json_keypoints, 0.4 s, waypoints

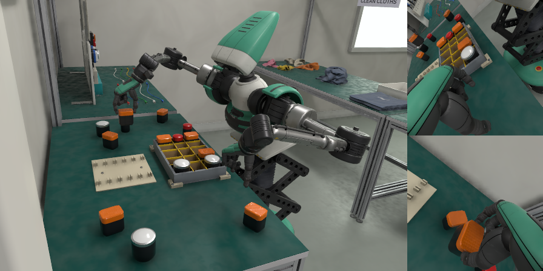R 582 -174 152, 0 -1 -100, 99 -11 0, 36, tips 15 11 124, 15 80 126, 6 45 63, -10 42 56, -22 42 51. L 375 386 107, -1 0 -100, 8 100 0, 47, tips 15 -4 125, 15 -89 125, 6 -43 74, -10 -40 66, -22 -39 59. Camera 864 1050 590, -43 -81 -40, -89 45 5
{"right": {"points": [581.3, -172.0, 272.4, 553.6, -170.3, 152.3, 609.5, -176.7, 152.5], "thumb": [15.1, 11.2, 124.5], "index": [15.1, 80.2, 125.7], "middle": [6.5, 44.6, 63.0], "ring": [-10.0, 42.3, 55.9], "little": [-21.9, 42.2, 50.9]}, "left": {"points": [375.8, 386.7, 227.0, 377.9, 419.8, 106.9, 372.5, 352.6, 107.2], "thumb": [14.8, -4.0, 124.5], "index": [15.1, -89.3, 125.3], "middle": [6.2, -43.4, 74.2], "ring": [-9.8, -40.2, 66.1], "little": [-21.6, -39.3, 59.2]}}

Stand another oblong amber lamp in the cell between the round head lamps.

{"right": {"points": [500.2, -51.3, 272.3, 479.6, -51.0, 152.3, 520.6, -54.8, 152.3], "thumb": [15.6, 23.2, 123.6], "index": [16.0, 68.7, 124.8], "middle": [6.5, 44.1, 63.7], "ring": [-10.1, 42.5, 55.8], "little": [-21.4, 41.8, 51.1]}, "left": {"points": [383.4, 492.8, 227.1, 372.9, 524.7, 107.1, 395.3, 461.5, 107.1], "thumb": [14.9, -3.9, 124.5], "index": [15.1, -89.5, 125.3], "middle": [6.3, -43.4, 73.8], "ring": [-9.9, -40.0, 66.1], "little": [-21.4, -39.3, 59.3]}}
